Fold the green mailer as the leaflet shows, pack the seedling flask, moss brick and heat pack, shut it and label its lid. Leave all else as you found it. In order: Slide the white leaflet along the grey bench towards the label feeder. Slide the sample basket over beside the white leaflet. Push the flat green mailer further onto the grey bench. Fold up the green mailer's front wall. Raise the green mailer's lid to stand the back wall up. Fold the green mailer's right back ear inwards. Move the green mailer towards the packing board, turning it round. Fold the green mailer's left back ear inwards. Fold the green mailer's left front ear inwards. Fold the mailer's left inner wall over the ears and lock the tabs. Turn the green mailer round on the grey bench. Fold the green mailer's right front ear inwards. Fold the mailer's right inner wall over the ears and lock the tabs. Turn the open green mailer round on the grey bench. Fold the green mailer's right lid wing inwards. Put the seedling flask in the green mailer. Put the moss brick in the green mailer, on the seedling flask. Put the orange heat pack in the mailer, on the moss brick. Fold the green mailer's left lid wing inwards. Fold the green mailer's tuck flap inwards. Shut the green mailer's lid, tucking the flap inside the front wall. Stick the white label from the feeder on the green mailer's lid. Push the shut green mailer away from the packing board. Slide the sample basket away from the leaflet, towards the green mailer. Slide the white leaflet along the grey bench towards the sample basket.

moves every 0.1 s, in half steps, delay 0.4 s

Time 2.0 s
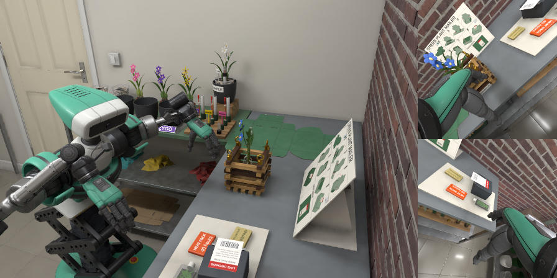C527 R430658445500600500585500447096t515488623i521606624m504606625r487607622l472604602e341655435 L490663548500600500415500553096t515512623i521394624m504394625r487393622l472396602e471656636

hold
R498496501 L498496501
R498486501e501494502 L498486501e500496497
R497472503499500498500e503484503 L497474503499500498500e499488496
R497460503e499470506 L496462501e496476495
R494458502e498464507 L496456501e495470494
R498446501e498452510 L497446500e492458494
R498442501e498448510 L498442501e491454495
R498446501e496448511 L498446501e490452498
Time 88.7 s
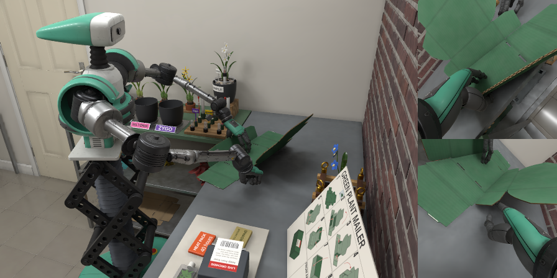C527 R530697527494599491554510584057t533578595i527645595m504654602r491537560l478537555e457618468 L529694614500600501422500562056t518460622i521395624m504384623r487393622l472396602e445620676

R454482548503516500500i502504493e494486489 Lt501496498
R454482551502518499500i503504493 Lt502495497
R455482552502518499500i506504493
R464488560504522499500i508504493
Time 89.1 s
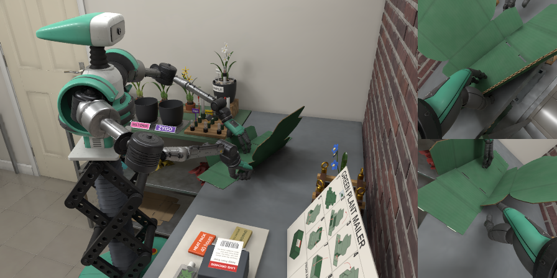C527 R521692532494599492562511578057t533578595i526645595m504654602r491537560l478537555e453614462 L529694614500600501422500562059t518463624i521395624m504384623r487393622l472396602e446620675

R479492572504526499500i511504493 Lt500501500
R492496579503528500500i514504493 Lt500500501
R499500581501526502500 Lt500500502
R505504581500524503500i514504494e542516561
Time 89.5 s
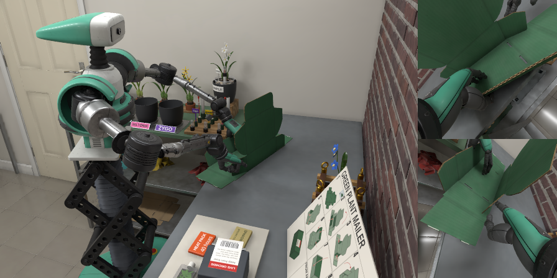C527 R511689541494600493572509568056t533578595i523645596m504654602r491537560l478537555e452613461 L528694614500600501422500562054t519460622i521395624m504386624r487393622l472396602e445620676

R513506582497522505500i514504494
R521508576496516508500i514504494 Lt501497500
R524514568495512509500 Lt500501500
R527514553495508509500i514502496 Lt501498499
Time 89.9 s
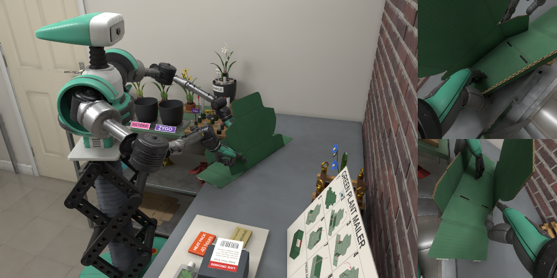C527 R510688553494600497587507548056t533578595i518644596m504654602r491537560l478537555e456617466 L529693614500600500422500562055t517462623i522395624m503389624r488393622l472396602e445620676

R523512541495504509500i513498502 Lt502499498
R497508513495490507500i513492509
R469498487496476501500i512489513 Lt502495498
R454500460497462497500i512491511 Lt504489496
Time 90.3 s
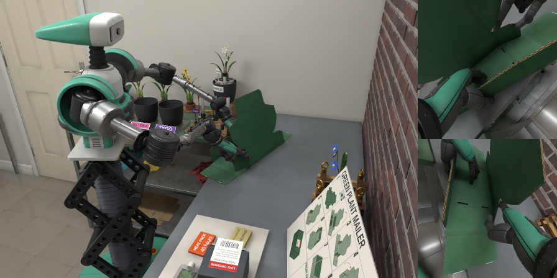C527 R514689565491600498594509532058t533578595i519648590m504654602r491537560l478537555e463620479 L529693615501600501421501561060t516466625i521395624m498387623r487393622l472396602e445619676

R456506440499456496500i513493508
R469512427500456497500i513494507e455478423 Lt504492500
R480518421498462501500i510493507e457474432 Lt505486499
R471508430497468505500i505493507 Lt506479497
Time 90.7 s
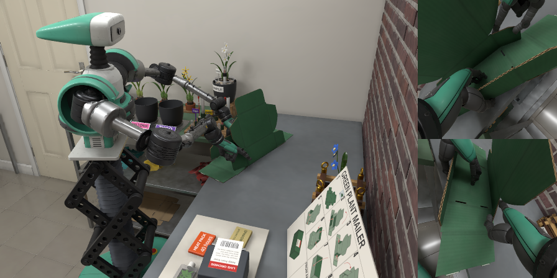C527 R512689564490599497593511535057t533578595i523646593m504654602r491537560l478537555e464621481 L528693615502600500421501562064t516471625i522395624m504388624r487393622l472396602e445619676

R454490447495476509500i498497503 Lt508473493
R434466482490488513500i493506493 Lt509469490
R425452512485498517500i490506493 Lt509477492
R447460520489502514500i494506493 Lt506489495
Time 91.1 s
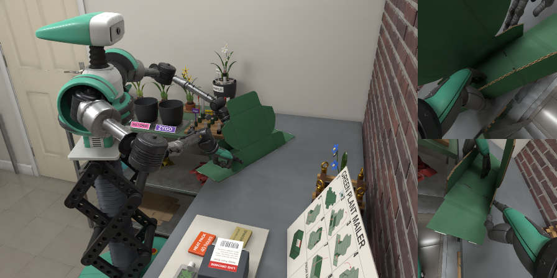C527 R507690552494600495583508556055t533578595i533642598m504654602r491537560l478537555e456617466 L528694615501600501422500562064t516470626i522394624m505388624r488393622l472396602e445620676

R476480512i500505493 Lt503500499
Ri504505494 Lt500511500m499514504
Ri504504495 Lt498517501
R504502499i502502497 Lt497516500m499512504
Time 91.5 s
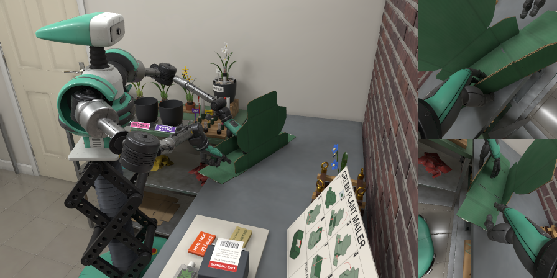C527 R492683547486598488577518562054t533578595i523641600m504654602r491537560l478537555e451612459 L528694614499600501422499563054t521456624i522393623m505380622r488393622l472396602e445620676

Ri501499500 Lt496512499m500510504
Ri500498502 Lt498503498
R503502503 Lt498502499
Lt499503499m499511503
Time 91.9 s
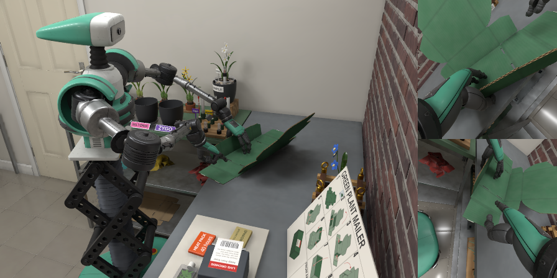C527 R491682547484598487576520561057t533578595i526646595m504654602r491537560l478537555e452612460 L528694613500600501422499563064t521468624i521395624m505383623r488393622l472396602e446620675

hold
hold
Lt499502500
Lt499502499
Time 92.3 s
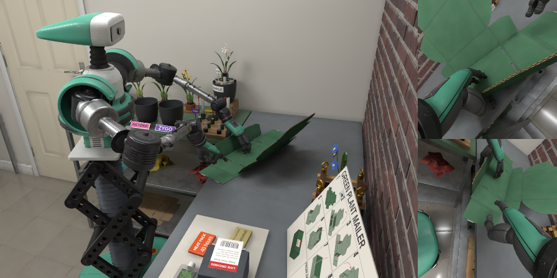C527 R491682548484598487576520561056t533578595i527644596m504654602r491537560l478537555e452612460 L528694614500600501422500562071t518474622i522394624m505382623r488393622l472396602e446620675

R511506491499496498500 Lt500500499m500511504
R536522465498488491500
R559536439499480486500e477494478
R569542426499476483500
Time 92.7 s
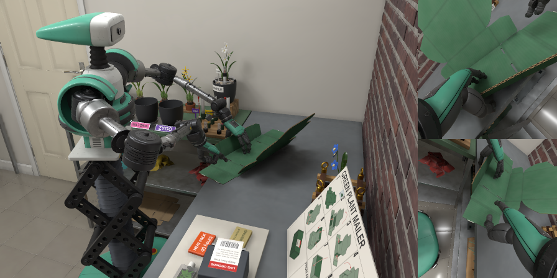C527 R491682548484598487576521561056t533578595i527644596m504654602r491537560l478537555e452612460 L528694613500600501422500562075t517478622i521394624m505382623r488393622l472396602e446620675

R571540429500474482500
R575538436499470483500
R580534440498468481500 Lm500511503
R584530444498468481500
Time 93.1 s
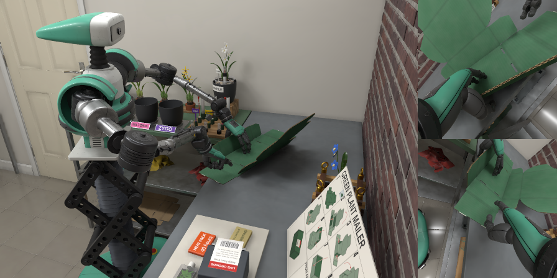C527 R499687540492599485571516568056t533578595i527644596m504654602r491537560l478537555e450611458 L528694614500600501422500562075t517478621i522394624m505382623r488393622l472396602e446620675

R581528457499472483500
R574520486498478488500
R561514517498484491500 Lt500499499
R540506540499490496500 Lt500497499
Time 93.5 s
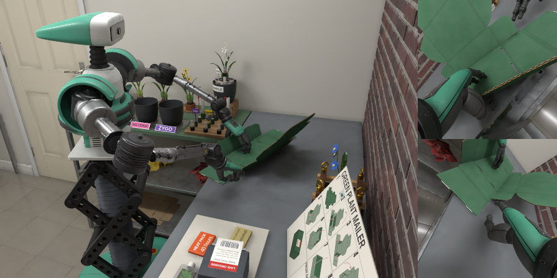C527 R514694527507599485557509582056t533578595i527644596m504654602r491537560l478537555e447611456 L528694614500600501422500562075t517478621i522394624m505382623r488393622l472396602e445620675

R517504546e526504528 Lt500496498i499500500
R493500542e514496514 Lt500496498
R478498539501502502500e507492505 Lt500496498
R469496535504504505500
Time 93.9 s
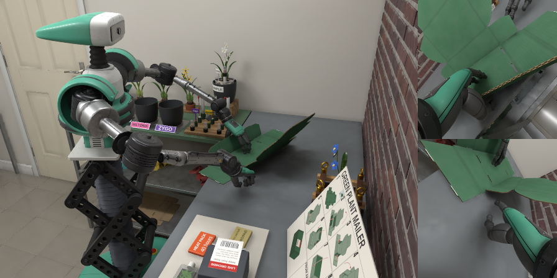C527 R528698525516598486545505589055t533578595i527644596m504654602r491537560l478537555e452614461 L528694613500600501422500562074t517477620i522394624m505383623r488393622l472396602e445620675

R471498531502506506500
R484498518
Ri501500500 Lt501498499
hold
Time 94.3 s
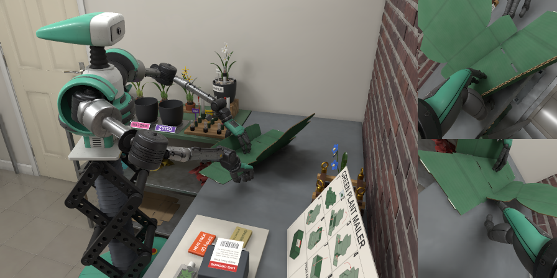C527 R526698534515598487545505589055t533578595i527644597m504654602r491537560l478537555e456614465 L528694613500600501422500562069t517472618i521394624m505383623r488393622l472396602e446620675

Ri502500500 Lt501498499
Lt500499499m500510504
Lt499500499
Li500499500
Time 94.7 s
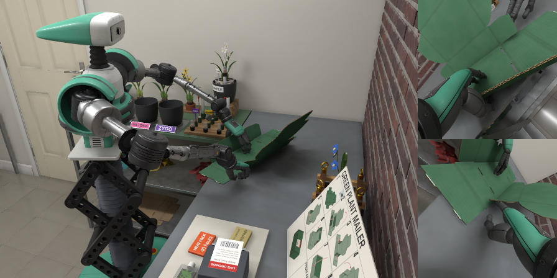C527 R523698537513598487547506588055t533578595i526643597m504654602r491537560l478537555e456614465 L528694614500600501422500562068t517471618i521394624m505382623r488393622l472396602e446620675

Ri500501499
Ri499502498
Ri498502498 Lt499501500
Ri498501499
hold
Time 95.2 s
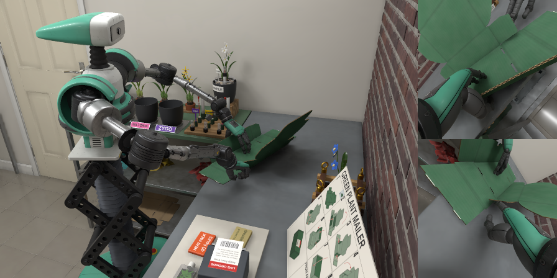C527 R523698537513598487547506588055t533578595i528643597m504654602r491537560l478537555e456614465 L528694614500600501422500562067t517470616i521394624m505382623r488393622l472396602e445620675

Ri500502496
R499492508503504503500i502504494
R493476523503514510500i503504493
R485468538506524513500i504501498
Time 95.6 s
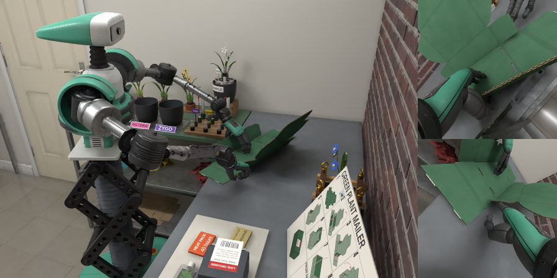C527 R523698537513598487547506588056t533578595i525644596m504654602r491537560l478537555e456614465 L528694614500600501422500562068t516471616i521394624m505382623r488393622l472396602e445620675

R480474548506530513500i504498502
R475486551506534511500i502496506
R476490553506534508500i501495507
R476492550507534505500i498495507m500500499
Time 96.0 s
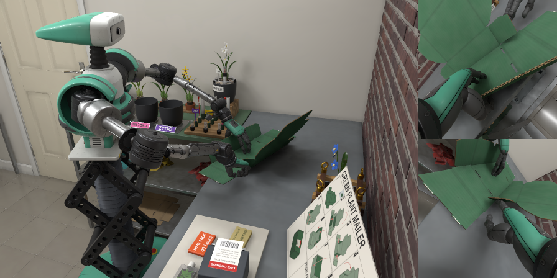C527 R522695539508599487552507585057t533578595i527646593m504654602r491537560l478537555e456613465 L528694614500600501422500562068t516471616i521394624m505382623r488393622l472396602e445620675

R479494551505534503500i497498502m502503496e515512524
R487496541503528503500i498502497m504505492
R496496524501514502500i500505494m506508489
Rm508510487
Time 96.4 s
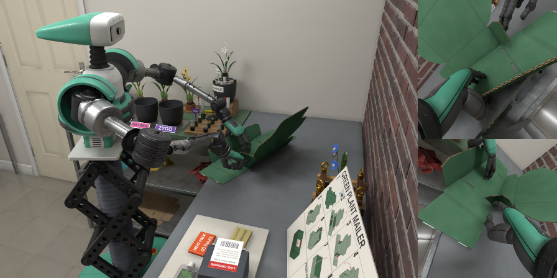C527 R516691549499600491570507571053t533578595i529641600m503651605r491537560l478537555e458614467 L528694614500600501422500562068t516471616i521394624m505382623r488393622l472396602e445620675

Ri500505493m506507491
Rm502501499
Ri500503496m497495507
Rm492495508
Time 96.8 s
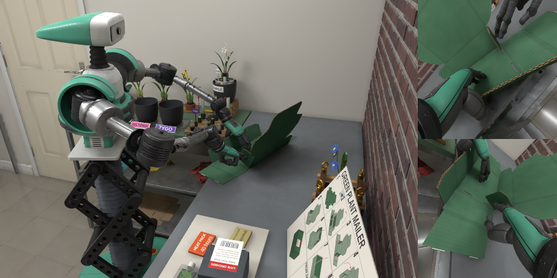C527 R514690555496600493581507558053t533578595i526640601m505652602r491537560l478537555e460616471 L528694614500600501422500562068t516471616i521394624m505382623r488393622l472396602e445620675

R501502502m489494507
R500502518503508503500m489494507
R496502542502518506500m494497503
R495502561502526506500m502502498
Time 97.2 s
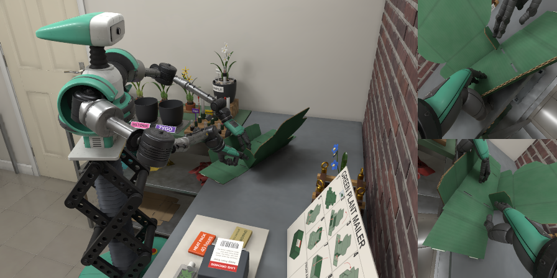C527 R514690555497600493581507559056t533578595i526643597m507654601r491537560l478537555e460616471 L528694614500600501422500562068t516471616i521394624m505382623r488393622l472396602e445620675

R498502567502528506500m513506493
R507500562499528506500m515507493e527512561
R514500555499526506500m515506493e526506564
R518502544498522507500m512505492
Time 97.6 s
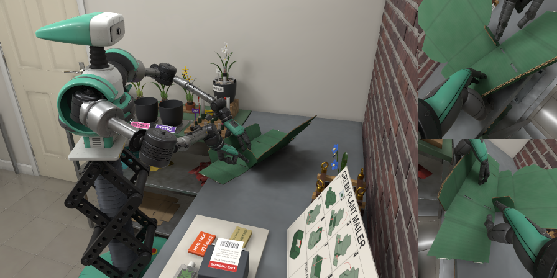C527 R513690560494600495585508552052t533578595i527644596m495647609r491537560l478537555e461617474 L528694614500600501422500562068t516471616i521394624m505382623r488393622l472396602e445620675

R517504530498516507500m505505492
R500502500498502501500m494506493
R478500466500486497500m485506493
R468502438502474493500m485505492
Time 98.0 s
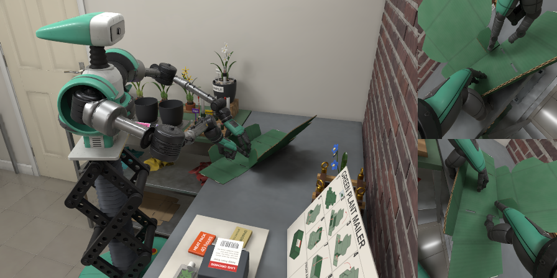C527 R514690572490599496593511535055t533578595i527644596m512652603r491537560l478537555e466620486 L528694614500600501422500562068t516471616i521394624m505382623r488393622l472396602e445620675

R471508423503466495500m485504492
R477508418502464499500m489504492
R477502421498466501500m497505492e461472424
R460480445495478507500m507500501e472464443 Li500501500m500510503
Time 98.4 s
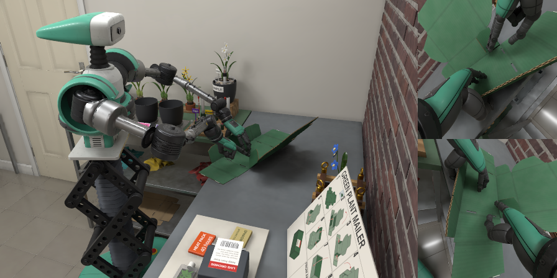C527 R512690571489599495592512536058t533578595i527644596m504657597r491537560l478537555e467620487 L528694614500600501422500562068t516471616i521394624m505382623r488393622l472396602e445620675

R439456475493490514500m511495508
R443456497493498514500m508495508 Lt500499499
R471478503m504498503 Lt501497498
Lt501495498
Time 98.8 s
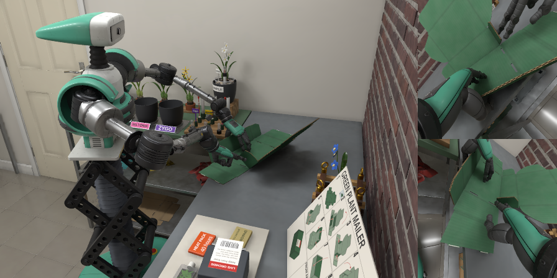C527 R507691556492600495583509555059t533578595i527645596m493661591r491537560l478537555e459617470 L528694614500600501422500562068t516471616i521394624m505382623r488393622l472396602e445620675

R504500502498500501500 Lt501495498
R503500500 Lt501495498
hold
R506496508500504500500i500501499 L495514507t499505506i500509502m499515503r500504500l500503502
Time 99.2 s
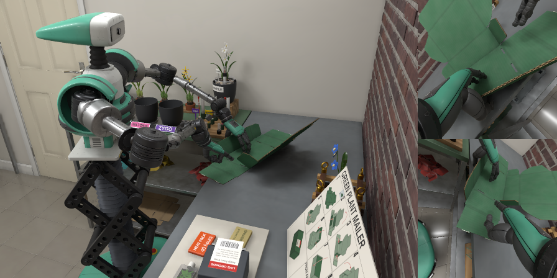C527 R497684553486599490580517558056t533578595i527645596m504654601r491537560l478537555e456612465 L528694614500600501422500562066t516469615i521394624m505382623r488393622l472396602e446620675

R518482529502514496500 L495500509504500507500t498515511i500515502m499521503r500509500l500507504
R529468548504524492500 L498488517501504504500i500517501m499524502r500512500l500509504
R532460562505530488500 L508480529493508498500t499510504i500513500r500512500l501509504
R532458562505532488500i500499500 L522476536486512489500t500504501i500511500m500511500r500512500l501508503
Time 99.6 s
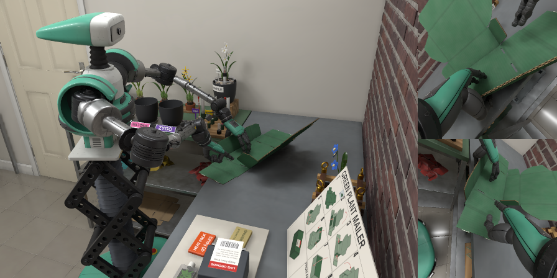C527 R497684553486598490580517558057t533578595i527645596m504655601r491537560l478537555e457612465 L528694614500600501422500562063t517466614i521394624m505382623r488393622l472396602e445620675

R532458562505530488500e534496557 L527474540483514483500t500503500i500513500m500511500r500512500l500510502
R531458560505530488500i500498501e534492560 L530476537483516483500t500503500i500512500m500512500r500512500l500513501
R532460559505530488500i500499501 L530476537483514483500t500503500i500505500m500512500r500512500l500512500
R529466551505528491500 L530480537483514483500t500503500i500503500m500512500r500505500l500504500
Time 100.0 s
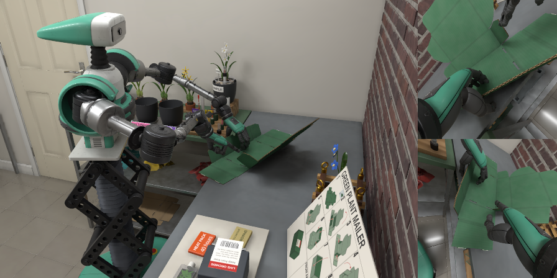C527 R502679561490599494588512546057t533578595i527645595m504655601r491537560l478537555e461613471 L529692616500600499424501565057t515480624i521411625m504404625r488406622l472405607e444619677

R518478532 L530478540482516481500t500489499i500505499m500501500r500504500l500503500
R504492512500506497500 L527480533483514483500t500501500i500501500m500498500r500501500l500501500
L515488519490508490500t500497500i500500501m500503500r500502500l500502500
R499500498 Lt501489498i500506499m500507499
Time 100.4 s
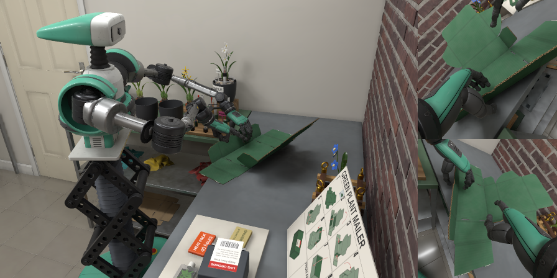C527 R510670575498600499597502524056t533578595i527643596m504655601r491537560l478537555e468612484 L536687624513598485433520571047t515484624i521424625m504420625r488423622l473422609e441621679

Lt500501500i499500500m500501500
Lt500502501i500498500m500501501
Lm500500501
hold
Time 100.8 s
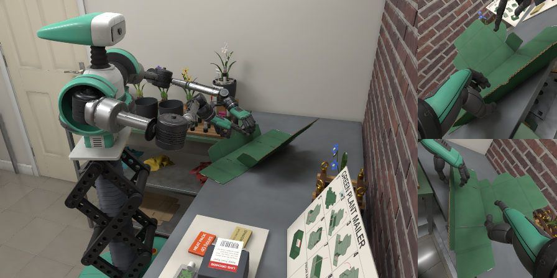C527 R511668577500600500598500519056t533578595i527643597m504655601r491537560l478537555e470612489 L540683630520595475441532574041t515481624i521426626m504423625r488425622l472423609e440625678

R499500498
R497500497 L500498500
hold
L498498501
hold
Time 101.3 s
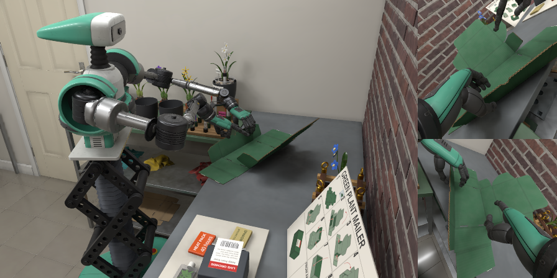C527 R511668577500600500598500519056t533578595i527643597m504655601r491537560l478537555e470612488 L540683630520595475441532574040t515480625i521426625m504426626r488425622l472423609e440625677

hold
Rt501500501
Rt500496506i500499502m500500499
Rt501476522i498496505m500496503r499499508l500499503
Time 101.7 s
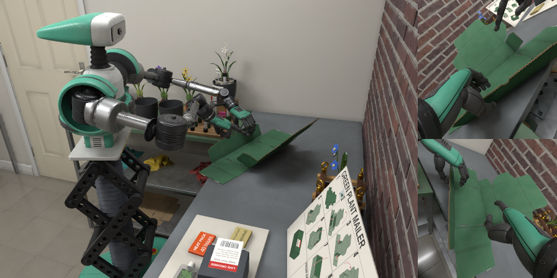C527 R511668577500600500598500519056t533578595i527643597m504655601r491537560l478537555e470612488 L540683629520595475441532574040t515480625i521426625m504426626r488425622l472423609e440625678

Rt493427530i496491508m500488506r498511538l500500523
Rt485402511i495491507m500478508r495551555l496527548
Rt484415491i496492505m500480504r497584538l492574536
Rt488450480i498495503m500494497r498580506l490585504
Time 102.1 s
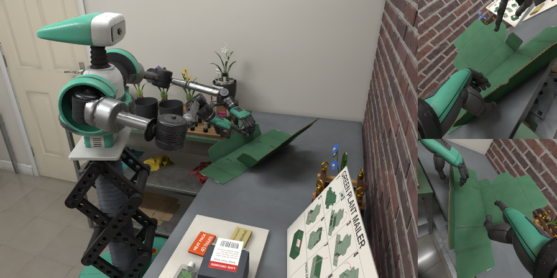C527 R511668577500600500598500519057t533577597i527643597m504655601r491537560l478537555e470612488 L540683630520595475441532574040t515480625i521426625m504426626r488425622l472423609e439625678

Rm500498496r502546489l492559481
Rt497493493r501518491l499522483
Rr501506496l501506493 Lt500498500i500501500m500502500r500501500l500501500
Lt500494500i500505500m500506500r500505500l500505500
